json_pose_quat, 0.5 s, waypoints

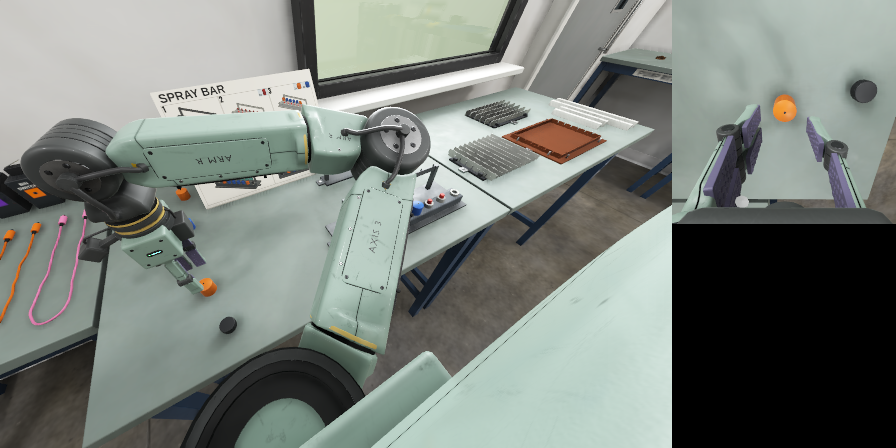R 549 90 73, 0 0 -100, -100 2 0, 48. Base. Camera 224 -39 454, 58 -34 -74, -50 -87 0
{"arm": {"position": [0.549, 0.090, 0.073], "rotation": [0.001, -0.702, 0.712, 0.000], "gripper": 0.048}, "base": [0.000, 0.000, 0.000]}

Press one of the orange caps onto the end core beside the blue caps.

{"arm": {"position": [0.549, 0.087, 0.028]}}
